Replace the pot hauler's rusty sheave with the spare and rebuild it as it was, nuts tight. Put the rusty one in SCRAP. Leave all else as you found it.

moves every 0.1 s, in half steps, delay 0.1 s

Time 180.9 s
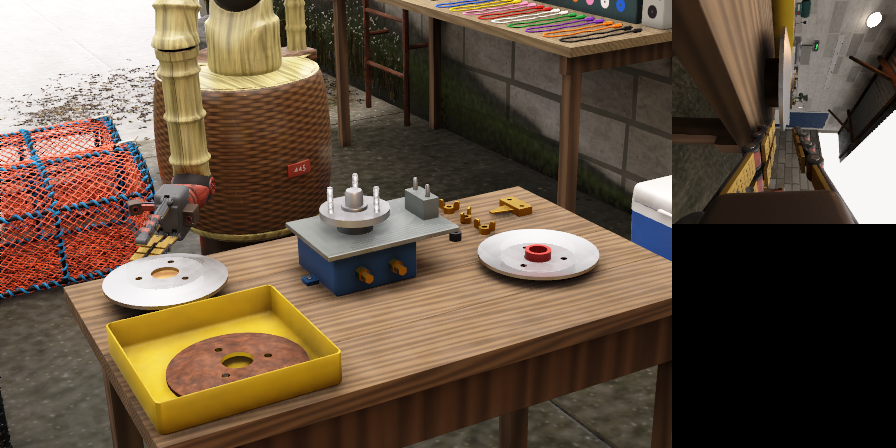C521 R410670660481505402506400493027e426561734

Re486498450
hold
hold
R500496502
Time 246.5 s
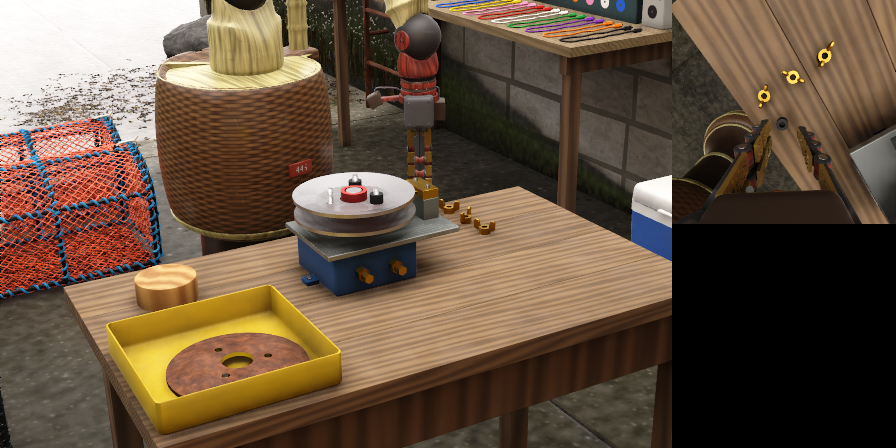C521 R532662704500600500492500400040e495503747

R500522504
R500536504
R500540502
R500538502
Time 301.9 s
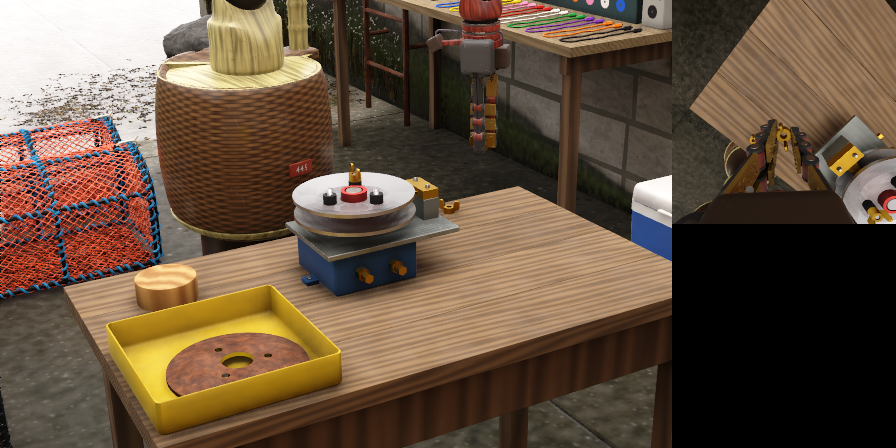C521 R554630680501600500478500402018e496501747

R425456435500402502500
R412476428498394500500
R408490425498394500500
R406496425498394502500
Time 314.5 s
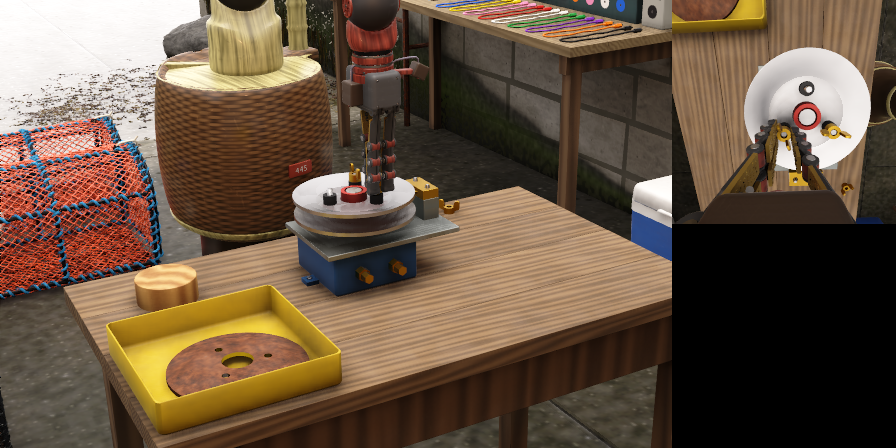C521 R508636642500600500476500597019e477509726

R500496504500616498500
R500496504500616498531
R500496504500616500500
R500496504500608500500
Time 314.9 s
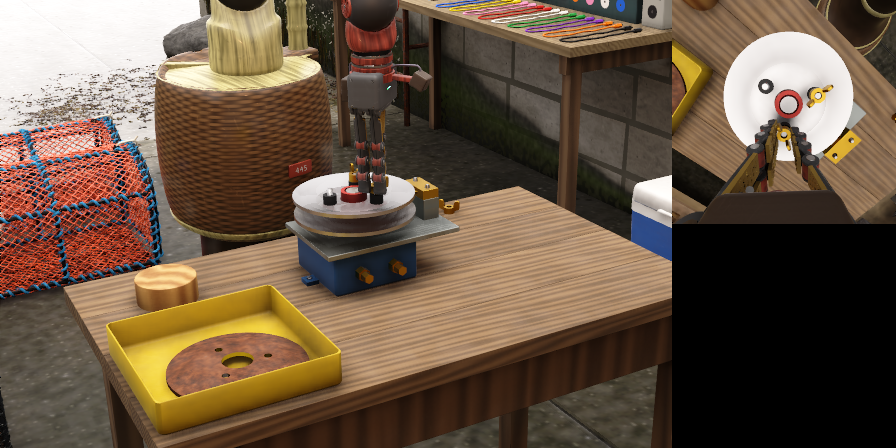C521 R508636642500600500557500582019e477509726

R500496504500570500500
R500498504500520498500
R500498502500458500500
R500496502500410500500
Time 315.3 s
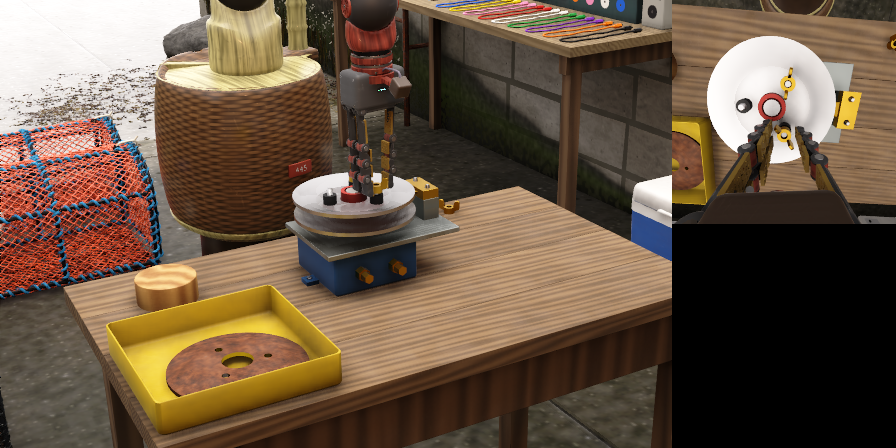C521 R508636642501600500583499556043e477510726

R502496502500388500500
R500496504498384500500
R500496504498384500500
R500494504500384500500
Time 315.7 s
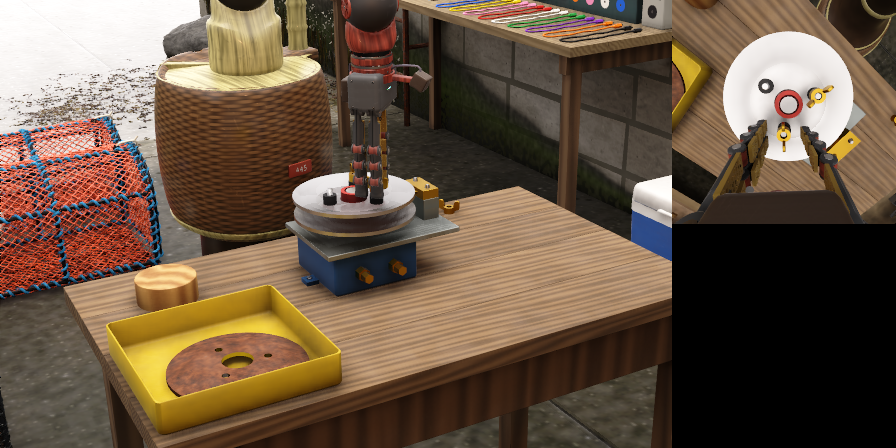C521 R508636642500600500517500599050e477509726

R500496502500384502500
R500498502500384502500
R500498502500384500500
R500496504500384500500
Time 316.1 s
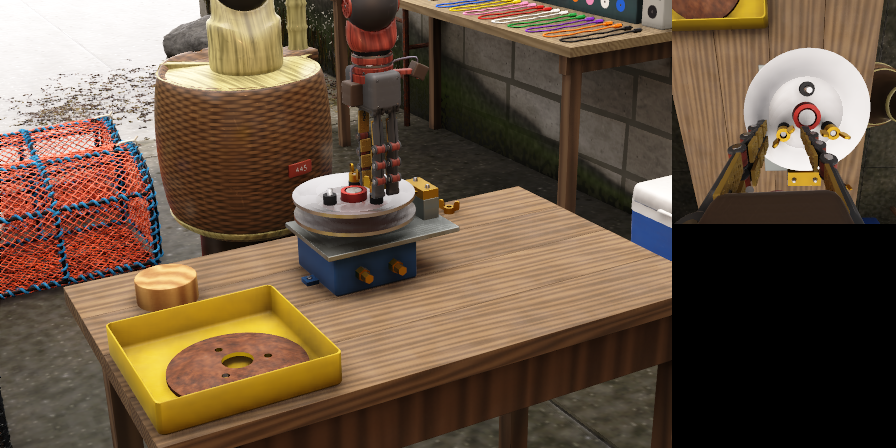C521 R508636642500600500437499578050e477510726

R500496504498384500500
R500496504498386500500
R500496502500386500500
R500496502500384502500
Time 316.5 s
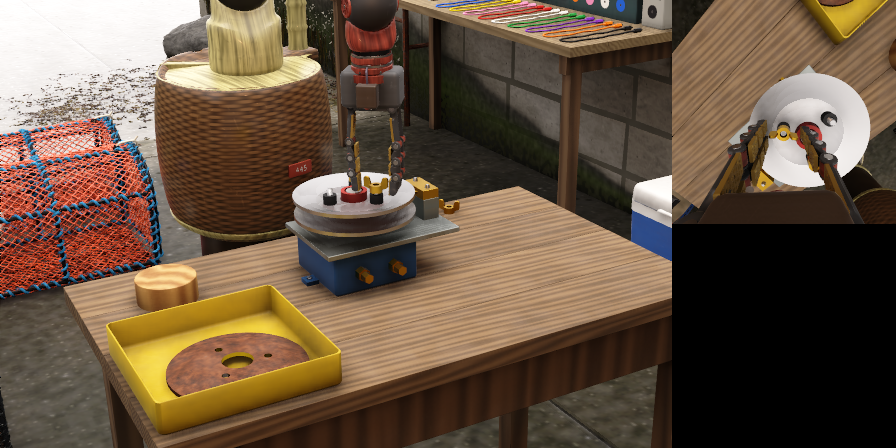C521 R508636642500600500400500506050e477509726

R500498502500384502500
R500498504500384500500
R500496502500384500500
R500496502498384500500
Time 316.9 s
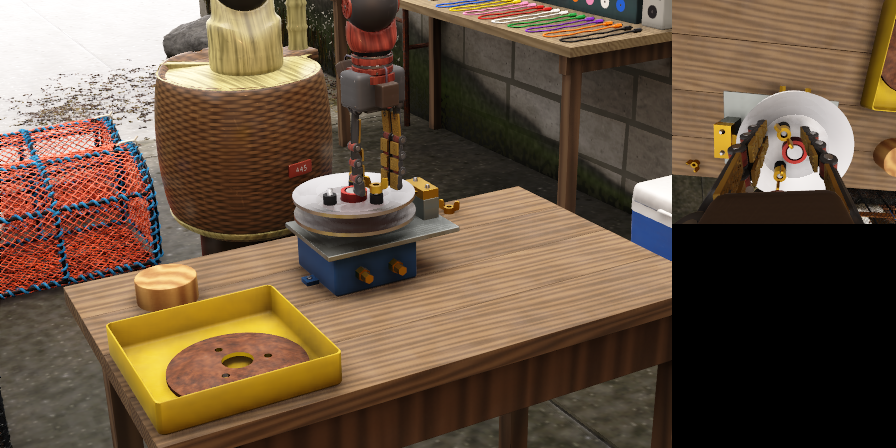C521 R508636642500600500430500429050e477510726

R500496502498384500500
R500496504500386502500
R500496504500386502500
R502496502500384500500
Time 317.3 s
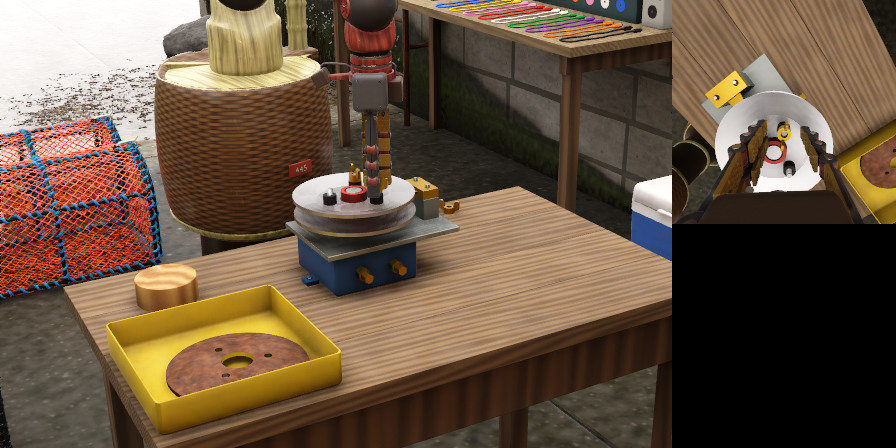C521 R508636642500600500506500400050e477510726

R500496502500384500500
R500496502498384500500
R500496504498384500500
R500496504500384500460
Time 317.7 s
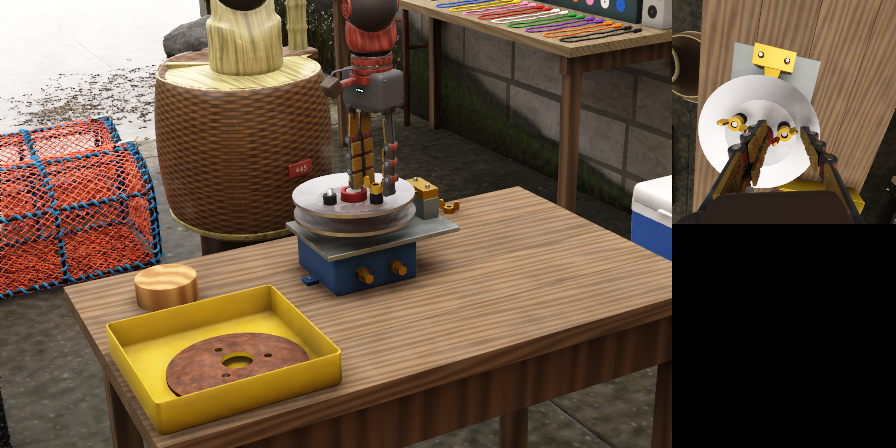C521 R508636642500600500579500438050e477510726

R500496504500384500460
R500496502500392500460
R500496502498432500500
R500496502498474500500
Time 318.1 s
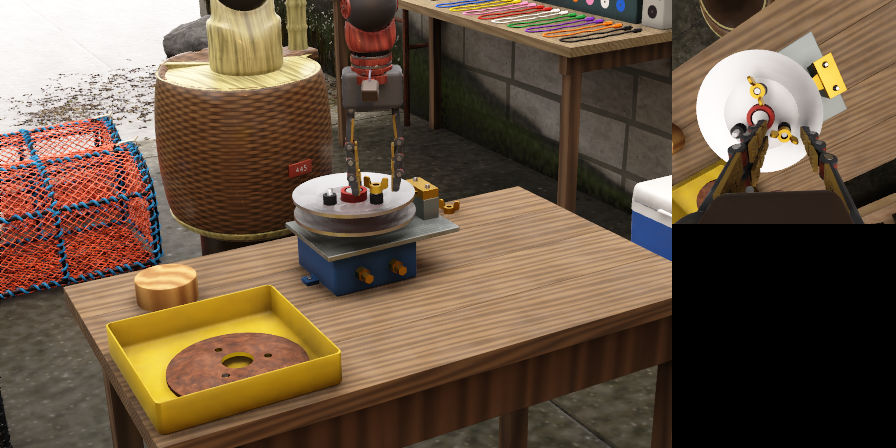C521 R508636642500600501599500512048e477510726

R500496504500496500460
R500496504500500500463
hold
hold
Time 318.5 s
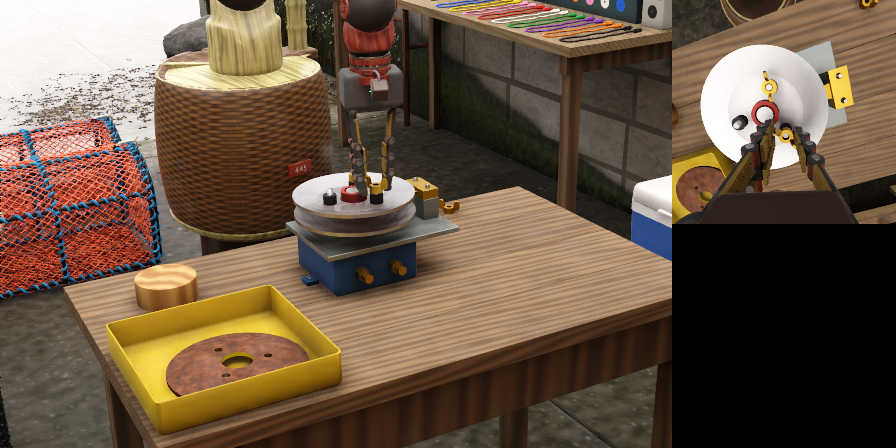C521 R508637642501600500599499517026e477510726

hold
hold
R500494502500548500500
R500494502500594500500
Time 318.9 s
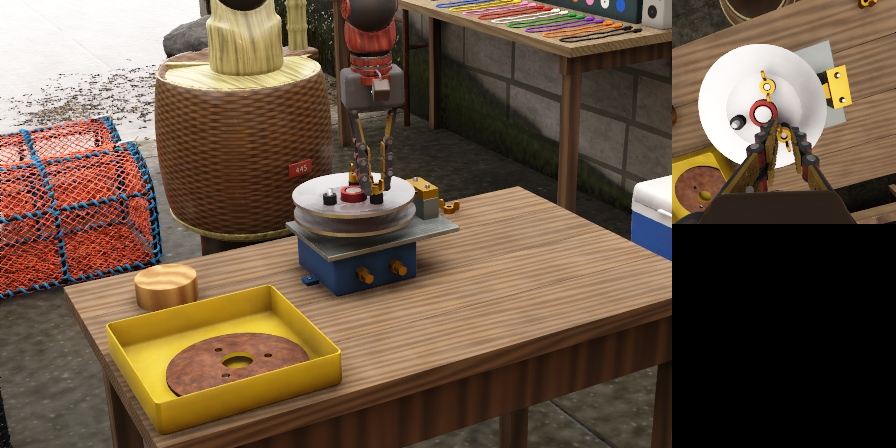C521 R508637642501600500599499514019e477510726

R500496502500614500500
R498496502500616500500
R498496502500616500500
R498494502500616500500
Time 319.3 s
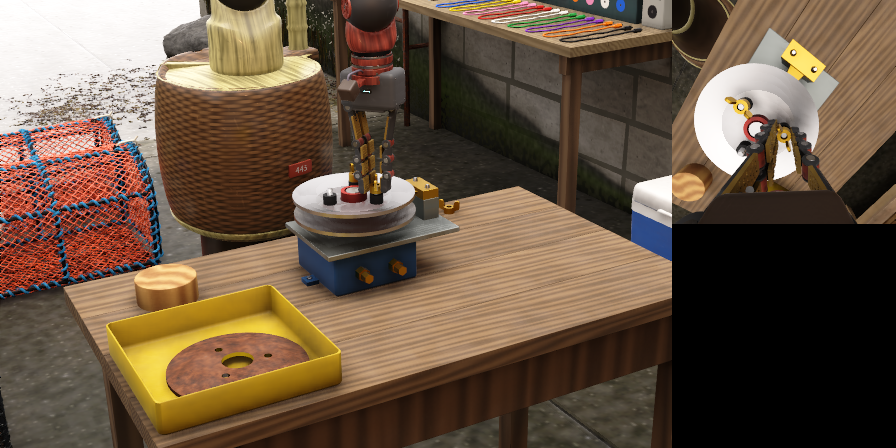C521 R509637642500600500578500437019e477510726

R498496502500616500500
R496496502500616500500
R496496504500616498500
R496494504500616498500
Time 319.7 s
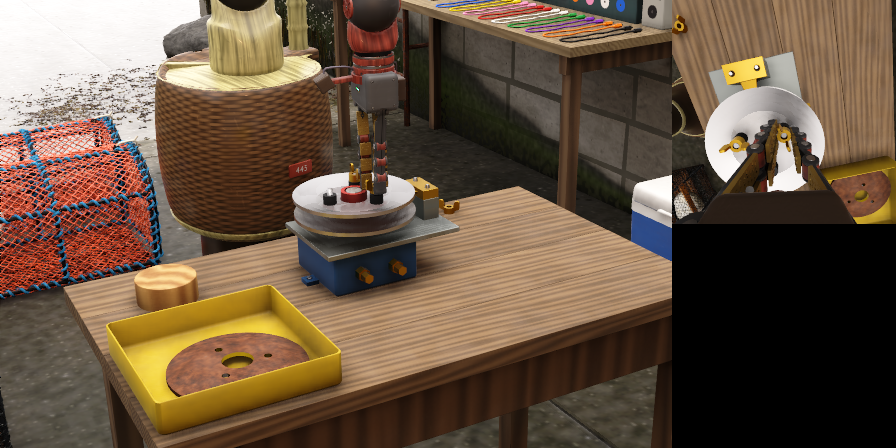C521 R509637642500600500505500400019e477510726

R496496504500616500500
R495496506502616500500
R495496506502618500500
R495496506502618500500
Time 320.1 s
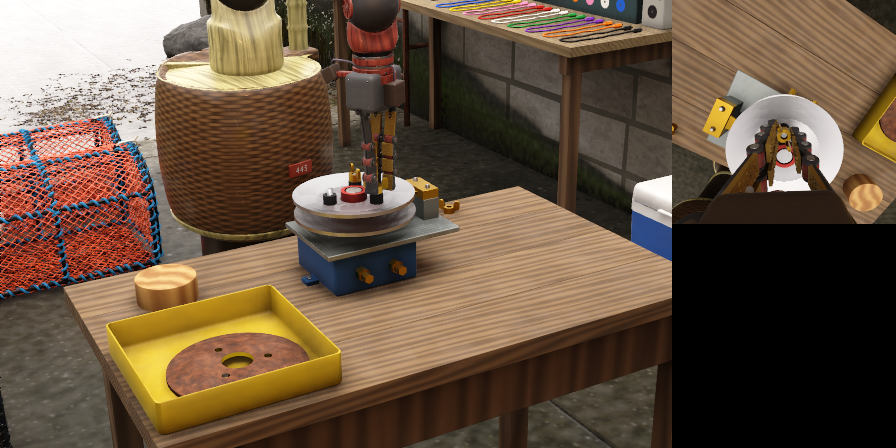C521 R509637641500600500429500430019e477510726

R497496508500616498500
R497496508500616498500
R497496508502616498500
R497496508502616498500
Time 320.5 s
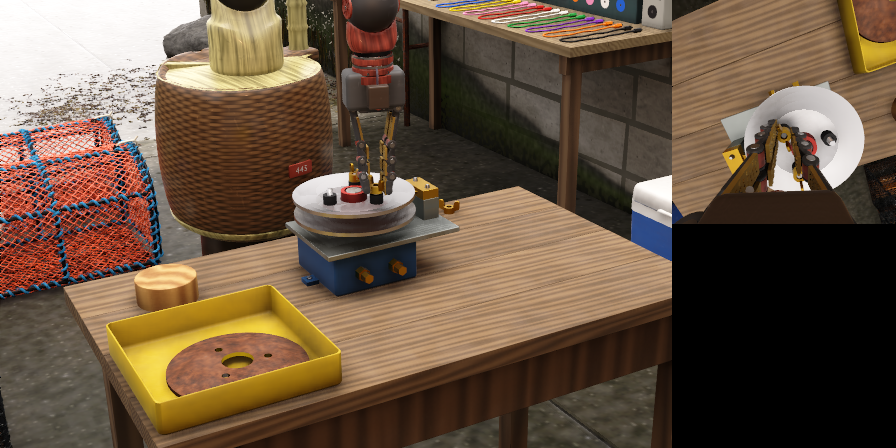C521 R508637641500600499400500507019e477510726

R499496508502616498500
R499496506502616498500
R499496506502616498500
R501494506500616498500
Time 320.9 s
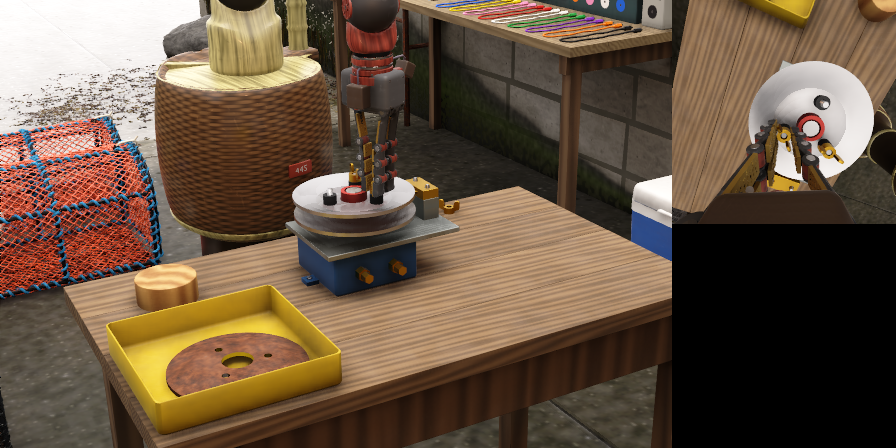C521 R508637641500600500439500579019e477510726

R501494506500616498500
R501496506500616498500
R502494504500616498500
R502494504500616498531
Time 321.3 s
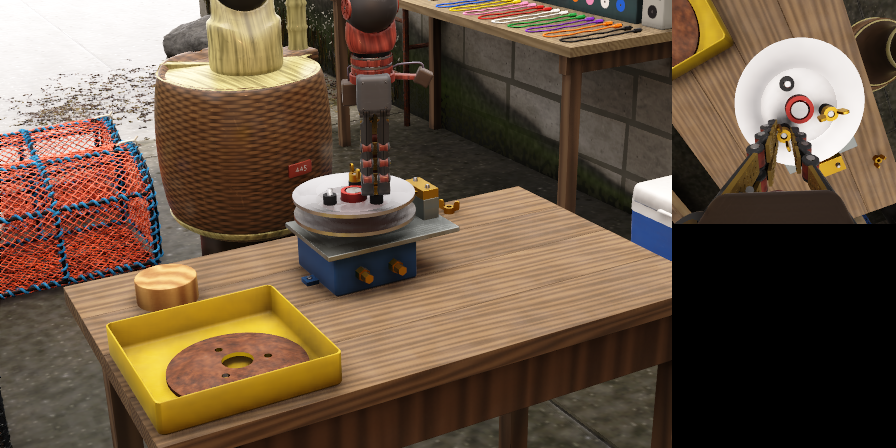C521 R508637642500600500518500598019e477510726

R502494504500616498500
R502496502500608498500
R502494502500570500500
R500496502500520500500
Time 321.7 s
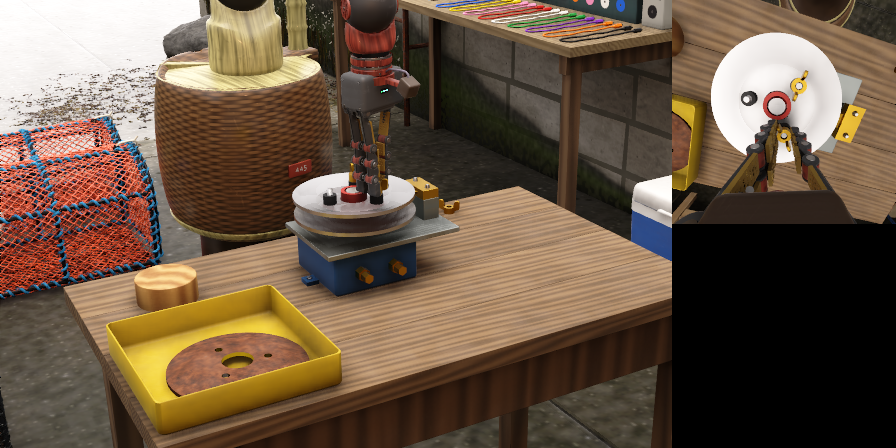C521 R508637642500600500582499557023e477510726

R500498504500458500500
R500498504500410500500
R500496504500388500500
R500496504498384500500
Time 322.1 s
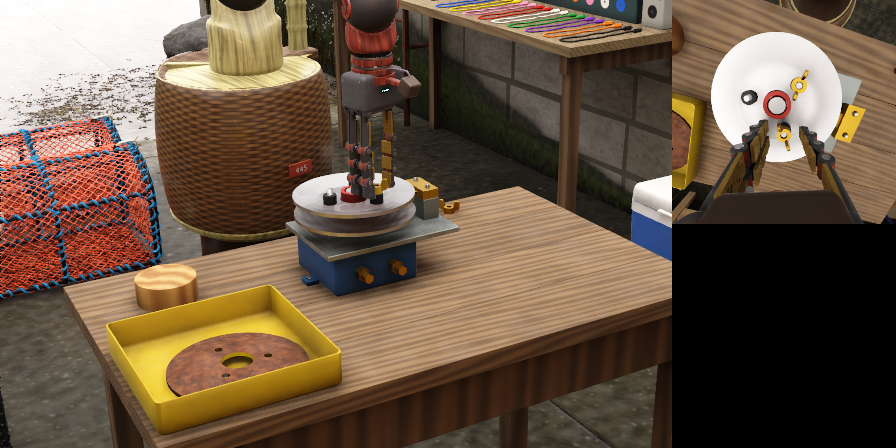C521 R508637642500600501556499583050e477510726

R500496504498384500500
R500496504500384502500
R500496502500384502500
R500498502500384500500
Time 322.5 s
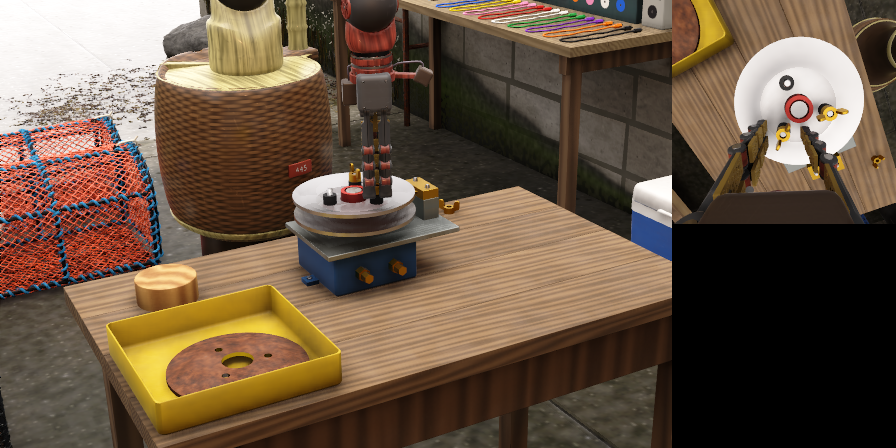C521 R508637642500600500475500597050e477510726

R500498502500384500500
R500496504500386500500
R500496504500386500500
R500496504500384500500
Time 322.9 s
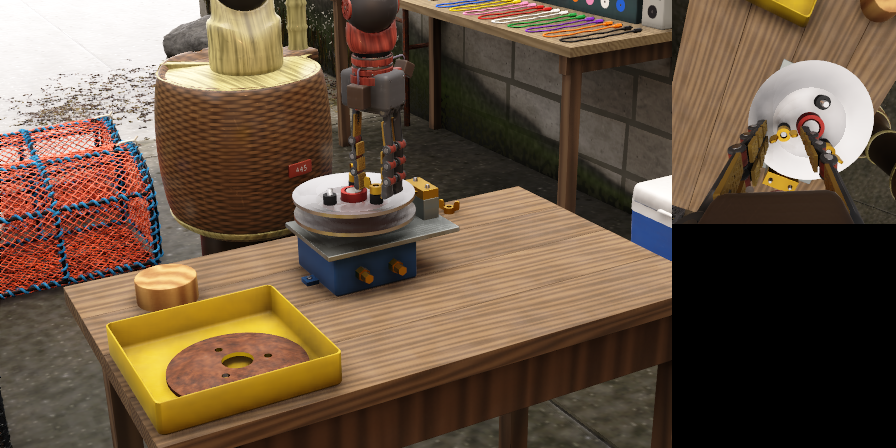C521 R508637642500600500411500546050e477510726

R500496502498384502500
R500496502498384502500
R500496504500384500500
R500496502500384500500
